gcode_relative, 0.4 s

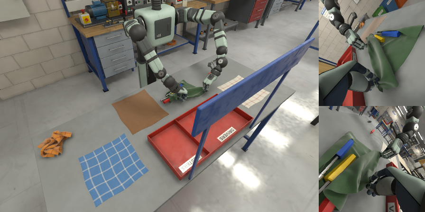R 525 -150 35, -1 -1 -100, 23 97 -1, 0, tips 14 43 103, 19 50 105, 4 32 102, -11 39 102. L 554 54 36, 0 0 -100, -7 100 0, 0, tips 10 -35 104, 18 -41 105, 7 -43 106, -11 -38 102. Base. Camera 1077 -709 770, -57 40 -72, 59 81 -1

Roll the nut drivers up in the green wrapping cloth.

T1 G91 G1 X4.5 Y0.5 Z19.3 A0.0 B0.0 C0.0 S0.2
T2 G91 G1 X-3.9 Y-1.2 Z19.7
